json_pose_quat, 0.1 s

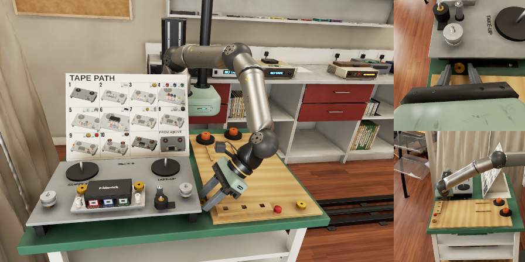R 705 25 21, 5 -66 -75, -100 -9 2, 40. Base. Camera 1234 -108 509, -88 17 -45, 16 99 5
{"arm": {"position": [0.705, 0.025, 0.021], "rotation": [0.243, 0.694, -0.628, 0.255], "gripper": 0.040}, "base": [0.000, 0.000, 0.000]}

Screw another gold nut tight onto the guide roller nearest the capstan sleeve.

{"arm": {"position": [0.706, 0.020, 0.018], "rotation": [0.242, 0.694, -0.628, 0.256]}}
